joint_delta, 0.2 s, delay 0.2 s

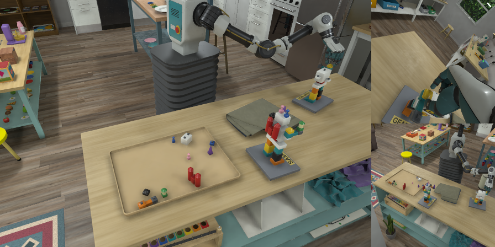R joints 51 36 64 -10 -99 57, 501 -624 235, -1 -1 -100, 8 -100 1, 14, tips 15 27 124, 15 68 126, 6 43 73, -10 40 65, -21 40 59. Torso joints 349. Base. Camera -842 -1282 833, 42 66 -62, 84 -54 -1

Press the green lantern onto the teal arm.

R496518540523477489500t500500500i500499500m500500501r500500501l500499501 B500500500
